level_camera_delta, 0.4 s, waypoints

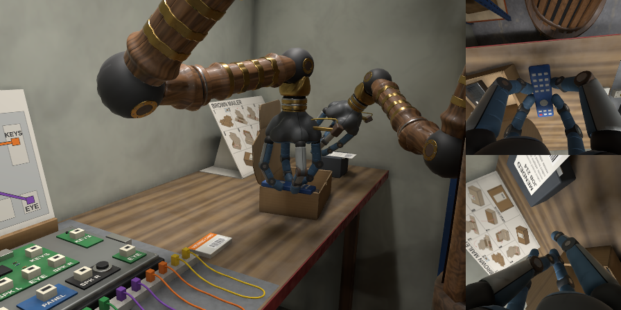R 299 260 1348, -48 76 44, -36 29 -89, 0, tips 0 27 161, 32 5 189, -1 35 190, -32 4 190. L 144 284 938, 0 100 -1, 16 -1 -99, 41, tips 0 31 176, 27 -14 173, 8 -29 174, -29 8 174. Base. Camera 401, 0 22 98, 100 -1 0

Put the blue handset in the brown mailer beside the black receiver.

R500500500500500500500t500500499i501500501m500498500r500500500 L526500595501483500485t502472483i473536481m471533477r535472475 B500500500
